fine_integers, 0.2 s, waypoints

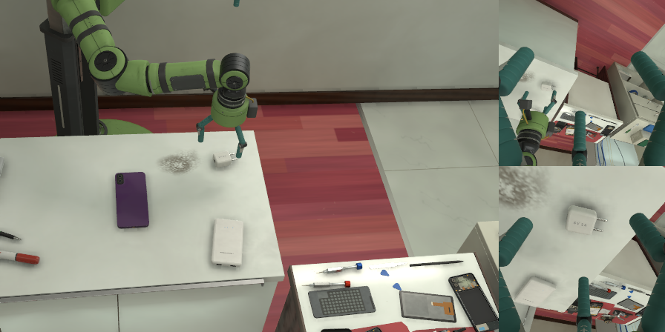R 571 -297 75, 0 0 -100, -6 100 0, 102. L 411 -47 290, 0 0 -100, 0 100 0, 102. Camera 978 -1334 1323, -20 61 -77, 89 44 13
57075,-29683,7452,1015,-31377,-2,10192,41053,-4653,28981,-3,31413,3,10200

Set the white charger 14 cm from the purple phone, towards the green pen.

57075,-29683,6652,1007,-31386,-30,6595,41042,-4670,28980,0,31418,-5,10200
